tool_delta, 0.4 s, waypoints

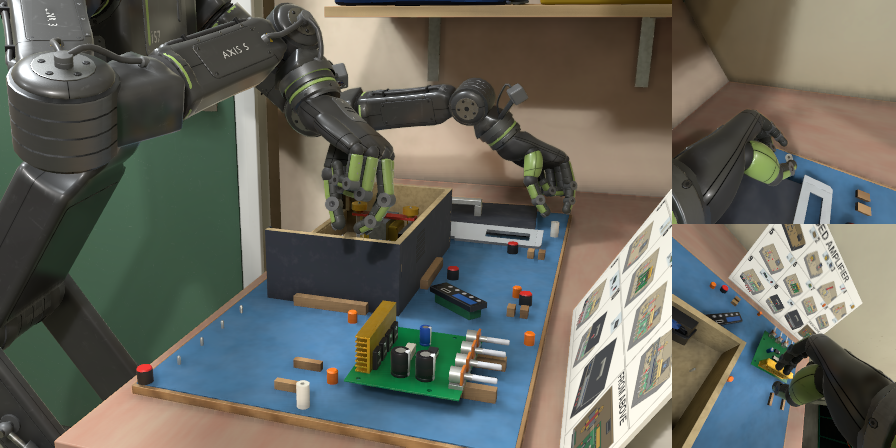R 16 238 805, -13 97 -20, 88 2 -48, 16, tips 15 31 124, 24 62 125, 6 63 126, -10 41 66, -21 39 60. L 358 329 1174, 16 89 -43, -94 0 -34, 13, tips 15 -27 124, 15 -67 125, 7 -43 74, -10 -40 66, -21 -39 60. Base. Camera 390, 0 29 96, 100 1 0

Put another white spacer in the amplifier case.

R377527553505480518501t500500500i500500500m500500500r500500499l500500500 L500500500t500499500i500500500m500500500r500500500l500500500 B500500500
